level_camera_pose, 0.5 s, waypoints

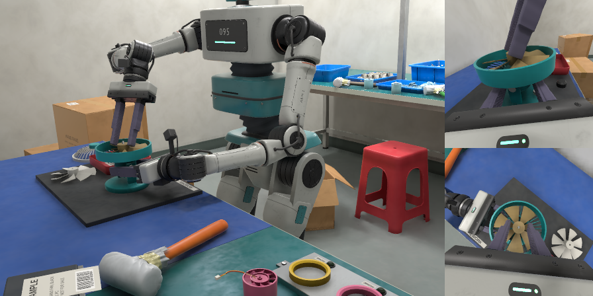R -287 322 1251, -19 87 -45, -92 0 38, 44. L -294 400 1256, -79 16 60, 60 0 80, 59. Base. Camera 463, -1 27 96, 100 5 0
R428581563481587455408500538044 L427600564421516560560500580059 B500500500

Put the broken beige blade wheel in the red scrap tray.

R428580563481588456408500538020 L427600564422517560561499580049
